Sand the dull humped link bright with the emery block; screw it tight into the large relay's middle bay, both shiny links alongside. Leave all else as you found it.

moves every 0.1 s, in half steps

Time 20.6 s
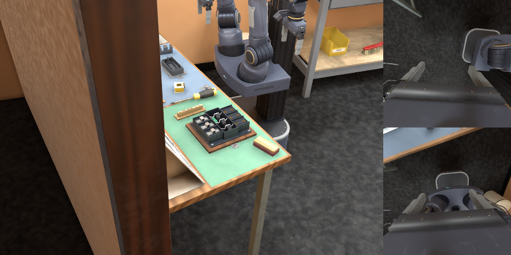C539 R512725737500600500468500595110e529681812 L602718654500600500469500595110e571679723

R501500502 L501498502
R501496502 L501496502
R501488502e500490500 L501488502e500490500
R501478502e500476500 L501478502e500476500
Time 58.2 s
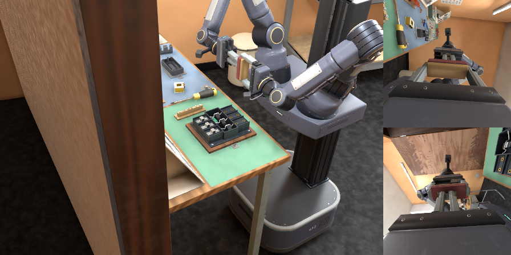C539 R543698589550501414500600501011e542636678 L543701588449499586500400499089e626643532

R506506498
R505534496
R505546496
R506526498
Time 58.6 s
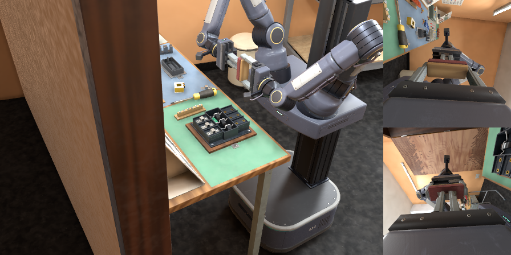C539 R543703589550499414500600499011e538638675 L543701588449501586499400500089e626643532

R506488498
R505462496
R505450496
R505470496
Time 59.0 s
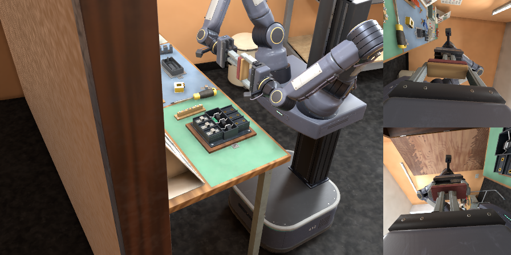C539 R543698589550501414500600501011e542636678 L543700588449499586500400499089e626643532

R506508498
R503534497497500499500
R503546497
hold
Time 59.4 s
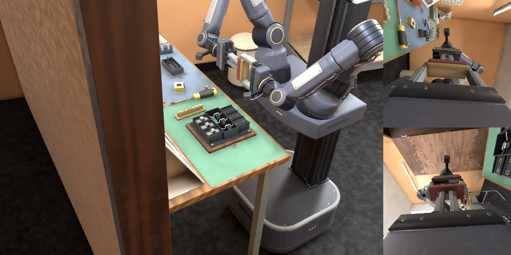C539 R543703589550499414500600499011e538638676 L543701588449501586499400500089e626643532

R506490498
R506462498
R506450498
hold
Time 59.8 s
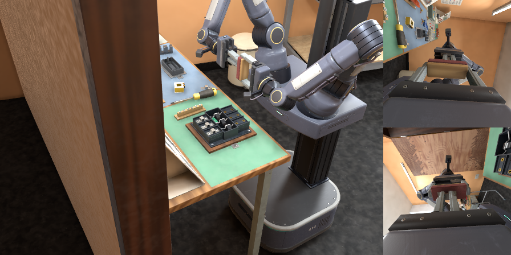C539 R543698589550501414500600500011e542636678 L543700588449500586500400500089e626643532

R503506497
R503534497
R505546496
hold
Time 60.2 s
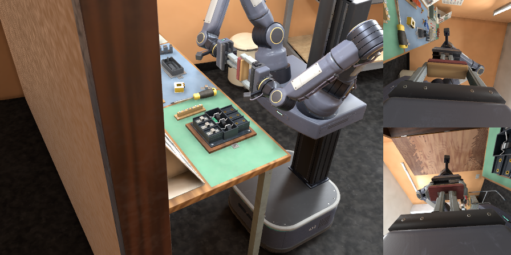C539 R543703589550499413500600499011e537638676 L543701588449501586499400501089e626643532

R506488498
R506462498
R506452498
R505470496
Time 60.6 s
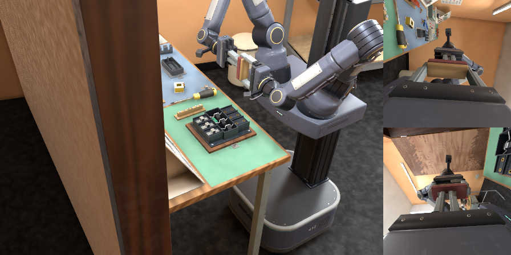C539 R543698589550501413500600500011e542636679 L543701588449499586500400499089e626643532

R505508496
R505534496
R504546499
hold
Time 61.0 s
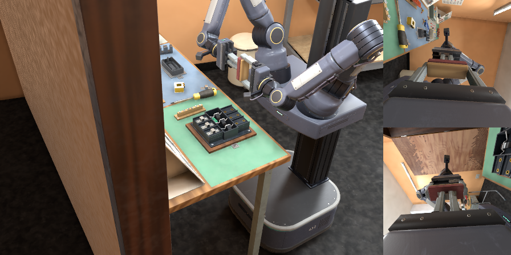C539 R543703589550499414500600499011e537638676 L543701588449501586499400501089e626643532

R505488496
R505462496
R506450498
hold
